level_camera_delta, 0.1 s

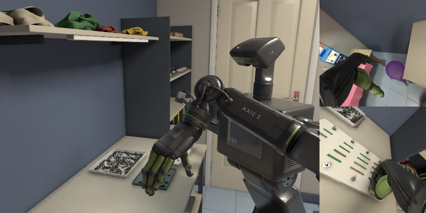R 163 647 1479, 0 100 -1, -88 0 48, 0, tips 18 37 106, 19 55 107, 7 44 70, -10 40 62, -21 40 56. L 19 300 513, 0 100 0, 88 0 48, 96, tips 15 12 123, 21 -106 124, 4 -106 125, -13 -107 122, -28 -104 102. Base. Camera 662, 0 24 97, 100 1 0

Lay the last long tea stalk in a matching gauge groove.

R500501500500500500505t500496501i499508501m500500502r500501503l500500502 L500500500 B500500500
